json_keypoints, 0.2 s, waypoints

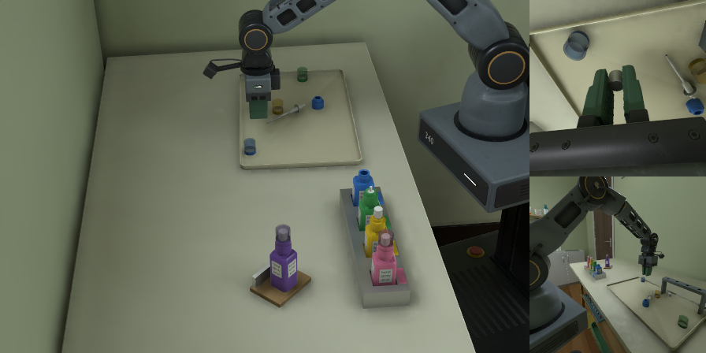R 541 -168 82, 0 -1 -100, -31 -95 1, 14. Base. Camera 1086 1373 1082, -27 -76 -58, -93 36 -3
{"arm": {"points": [541.4, -167.7, 202.0, 546.5, -152.4, 81.8, 536.0, -184.6, 82.1]}, "base": [0.0, 0.0, 0.000]}

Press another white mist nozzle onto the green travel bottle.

{"arm": {"points": [533.6, -125.7, 233.4, 534.6, -116.5, 113.3, 530.3, -136.2, 113.5]}}
